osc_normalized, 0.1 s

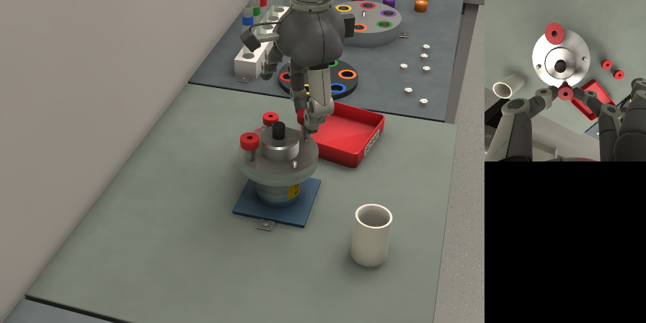R 511 -131 156, 0 0 -100, 54 -84 0, 24, tips 0 -24 175, 30 119 162, 0 23 178, -30 119 162. Camera 325 706 711, 26 -75 -61, -95 -31 -2

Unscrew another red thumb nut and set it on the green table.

[0.039, 0.014, 0.080, 0.000, -0.001, 0.014, 0.89, 0.000, 0.000, 0.000, 0.000, -0.013, 0.012, 0.000, 0.000, 0.000, 0.000, -0.015, 0.013]
